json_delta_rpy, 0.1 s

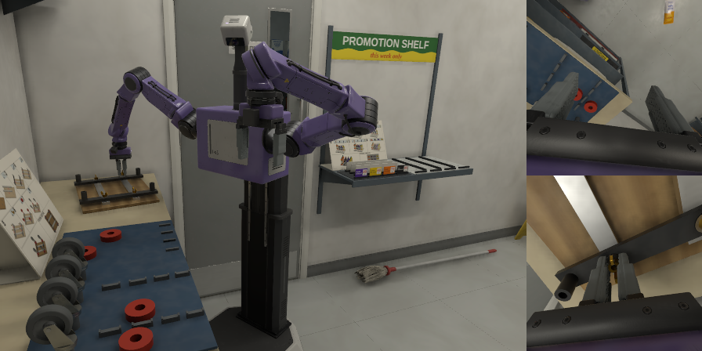R 141 -690 61, 0 0 -100, 79 -62 0, 15. L 436 393 357, 0 0 -100, 0 100 0, 94. Base. Camera 1098 906 550, -77 -58 -27, -61 79 2

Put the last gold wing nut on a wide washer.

{"right": {"position": {"x": -0.3, "y": -0.8, "z": 0.0}, "rotation": {"roll": 0.0, "pitch": 0.0, "yaw": -6.7}, "grip": 0.00}}
